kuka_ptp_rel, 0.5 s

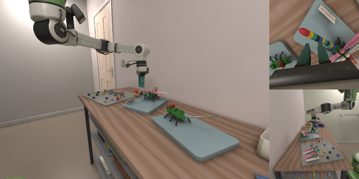R joints -36 86 98 97 -85 -82 -38, 783 -111 166, 1 0 -100, 40 91 0, 23. Torso joints 517. Base. Camera 306 -750 325, 54 81 -23, 83 -55 -1

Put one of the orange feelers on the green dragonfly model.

PTP_REL {A1 -12.48, A2 -1.10, A3 -1.96, A4 4.23, A5 1.11, A6 -2.59, A7 9.15}
SET_torso({t1 -1.0})
